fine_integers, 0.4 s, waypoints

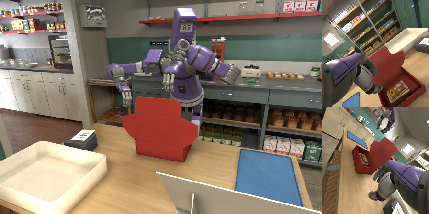R 484 -222 175, 26 8 -96, 62 75 23, 37, tips 15 21 125, 21 73 125, 4 73 125, -13 73 121. L 571 70 311, 13 -1 -99, -99 12 -13, 32, tips 15 -21 124, 21 -68 126, 4 -69 125, -12 -70 122. Base. Camera 1509 365 580, -88 -32 -34, -33 94 -3
48427,-22229,17488,10091,27361,2491,3675,1478,2086,12457,2093,7256,12493,363,7264,12494,-1258,7347,12126,57083,6989,31145,-20265,22771,-1375,3246,1512,-2110,12449,2128,-6837,12556,396,-6875,12534,-1223,-6976,12177,0,0,0

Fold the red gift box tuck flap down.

56350,-11217,14540,5356,27378,3834,3689,1435,2061,12425,2090,7261,12491,360,7259,12497,-1256,7351,12123,66756,5700,34507,-21115,21265,-2108,3046,1507,-2384,12442,2128,-6917,12543,396,-6963,12521,-1228,-6986,12181,17,16,1
